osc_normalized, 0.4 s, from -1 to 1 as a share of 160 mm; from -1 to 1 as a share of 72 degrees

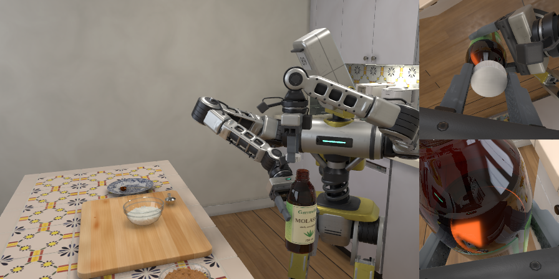R 416 -28 133, 61 60 -52, 71 -71 1, 79. L 417 -56 297, 0 0 -100, -100 -9 0, 38. Camera 1367 199 568, -86 -46 -22, -47 88 -2

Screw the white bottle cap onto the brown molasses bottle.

[-0.004, 0.002, 0.000, 0.007, 0.003, 0.000, -0.25, -0.014, 0.101, -0.044, 0.000, 0.000, 0.000, 0.48]
